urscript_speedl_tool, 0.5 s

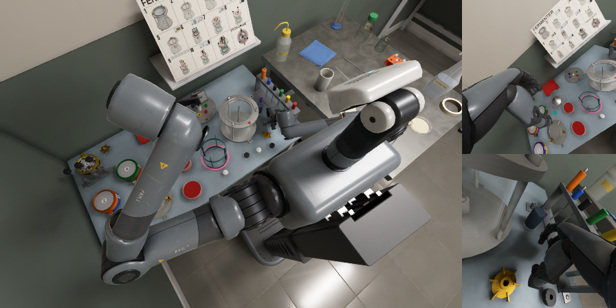R 201 1016 637, -1 100 1, -10 -1 100, 29, tips 17 15 108, 27 78 109, 6 44 75, -13 40 66. L -169 437 276, 0 100 0, 51 0 -86, 59, tips 17 -9 124, 27 -84 125, 6 -85 125, -16 -86 121. Base. Camera 1043, -2 92 40, 100 2 0

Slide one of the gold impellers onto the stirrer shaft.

speedl(in_tool([0.013, -0.062, -0.020, 0.00, 0.00, -0.55]), a=5) # right
rq_move(176) # right
set_thumb([0.000, 0.000, 0.000]) # right
set_index([0.000, 0.000, 0.000]) # right
set_middle([0.000, 0.000, 0.000]) # right
set_ring([0.000, 0.000, 0.000]) # right
speedl(in_tool([0.000, 0.000, 0.000, 0.00, 0.00, 0.00]), a=5) # left
rq_move(96) # left
set_thumb([0.000, 0.000, 0.000]) # left
set_index([0.000, 0.000, 0.000]) # left
set_middle([0.000, 0.000, 0.000]) # left
set_ring([0.000, 0.000, 0.000]) # left
set_base([0.000, 0.000, 0.000])
